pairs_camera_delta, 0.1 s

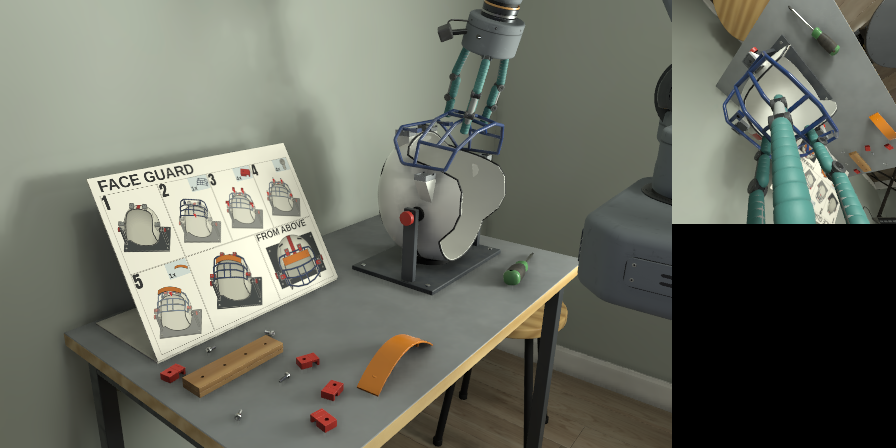R 258 -209 1117, -15 81 56, 72 48 -50, 69. Camera 472, 0 -95 -31

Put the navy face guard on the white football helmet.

position x=+0 y=+1 z=+0 rotation rx=+0.1 ry=-0.1 rz=+0.1 grip=-6
